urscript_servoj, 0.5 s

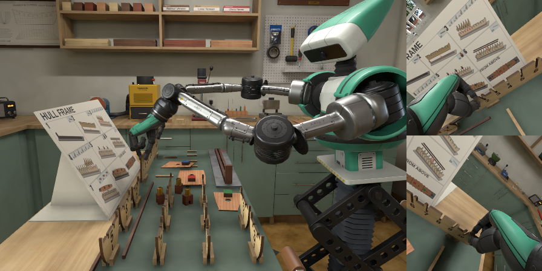R joints 104 26 -102 50 88 -52 22, 737 -193 97, 0 0 -100, 99 11 0, 0, tips 15 38 124, 16 53 125, 6 44 68, -10 40 60, -21 40 55. L joints 76 17 -47 66 30 -82 38, 699 131 98, 0 0 -100, -99 -13 0, 0, tips 15 -39 124, 16 -54 126, 6 -44 68, -10 -40 60, -21 -40 54. Torso joints 240. Base. Camera 442 970 335, 8 -98 -19, -100 -8 1
servoj([1.8202, 0.4506, -1.7863, 0.8761, 1.5290, -0.9018, 0.3795]) # right
rq_move(255) # right
set_thumb([0.015, 0.038, 0.124]) # right
set_index([0.016, 0.053, 0.125]) # right
set_middle([0.006, 0.044, 0.068]) # right
set_ring([-0.010, 0.040, 0.060]) # right
set_little([-0.021, 0.040, 0.055]) # right
servoj([1.3236, 0.2960, -0.8210, 1.1460, 0.5323, -1.4367, 0.6632]) # left
rq_move(255) # left
set_thumb([0.015, -0.039, 0.124]) # left
set_index([0.016, -0.054, 0.126]) # left
set_middle([0.006, -0.044, 0.068]) # left
set_ring([-0.010, -0.040, 0.060]) # left
set_little([-0.021, -0.040, 0.054]) # left
set_torso([0.240])
set_base([0.000, 0.000, 0.0000])

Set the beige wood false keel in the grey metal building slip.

servoj([2.0074, 0.8181, -1.8637, 1.5154, 1.3883, -0.9713, 0.6821]) # right
set_thumb([0.017, 0.052, 0.119]) # right
set_index([0.019, 0.040, 0.120]) # right
set_middle([0.006, 0.044, 0.064]) # right
set_ring([-0.010, 0.041, 0.057]) # right
set_little([-0.021, 0.040, 0.052]) # right
servoj([1.2090, 0.4374, -0.7901, 1.6631, 0.5402, -1.7147, 0.8412]) # left
set_thumb([0.017, -0.053, 0.119]) # left
set_index([0.019, -0.039, 0.120]) # left
set_middle([0.006, -0.044, 0.063]) # left
set_ring([-0.010, -0.041, 0.058]) # left
set_little([-0.021, -0.041, 0.051]) # left
set_torso([0.241])
set_base([0.000, 0.000, 0.0002])
